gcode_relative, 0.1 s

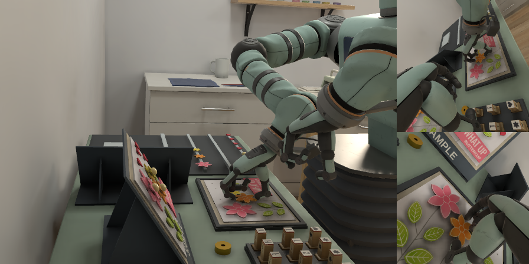R 428 176 810, 0 0 -100, 100 0 0, 24, tips 13 14 90, 13 65 91, 5 37 62. L 398 360 935, 0 0 -100, -47 88 0, 25, tips 13 -13 91, 13 -65 92, 6 -36 63. Base. Camera 658 920 1152, -17 -95 -26, -99 16 5

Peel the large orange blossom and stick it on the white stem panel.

T1 G91 G1 X0.9 Y0.1 Z3.6 A0.1 B-0.2 C0.0 S23.9
T2 G91 G1 X0.0 Y0.0 Z0.0 A0.0 B0.0 C0.0 S25.6
